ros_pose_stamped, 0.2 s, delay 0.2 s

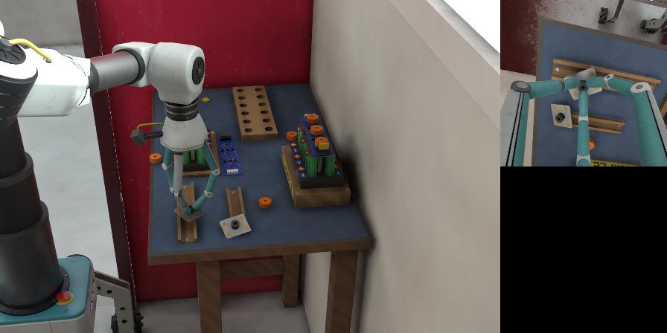R 417 -285 45, 0 0 -100, 33 94 1, 11, tips 0 -13 199, 10 5 199, -10 6 199. Camera 410 -1320 804, 10 83 -55, 99 -12 -1
pose: {position: {x: 0.4166, y: -0.2850, z: 0.0450}, orientation: {x: 0.167, y: 0.986, z: 0.003, w: 0.001}}
gripper: {position: 0.0110}
thumb: {thumb_x: 0.0000, thumb_y: -0.0126, thumb_z: 0.1986}
index: {index_x: 0.0101, index_y: 0.0052, index_z: 0.1990}
middle: {middle_x: -0.0103, middle_y: 0.0057, middle_z: 0.1994}

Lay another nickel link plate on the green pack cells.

pose: {position: {x: 0.4219, y: -0.2038, z: 0.1033}, orientation: {x: 0.004, y: 1.000, z: -0.002, w: -0.003}}
gripper: {position: 0.0000}
thumb: {thumb_x: 0.0000, thumb_y: -0.0073, thumb_z: 0.1971}
index: {index_x: 0.0001, index_y: 0.0022, index_z: 0.1960}
middle: {middle_x: -0.0001, middle_y: 0.0001, middle_z: 0.1955}
